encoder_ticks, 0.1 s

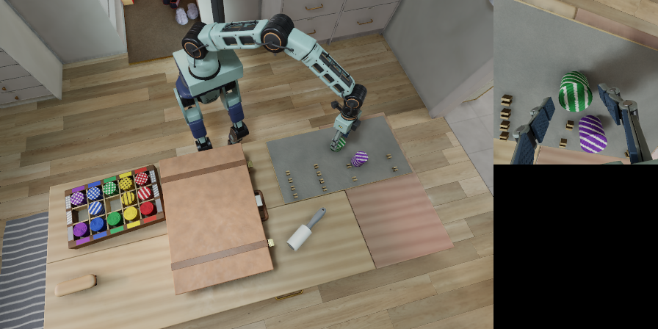R joints -40 60 -4 59 1 52 17, 588 415 79, 15 6 -99, -34 94 0, 78. Torso joints 424. Base. Camera 888 -196 1116, -34 16 -93, 44 90 -1
1595,2725,1999,2720,2063,2644,2244,78,424,0,0,2048

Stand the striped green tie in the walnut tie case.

1595,2725,1999,2720,2063,2644,2244,49,424,0,0,2048
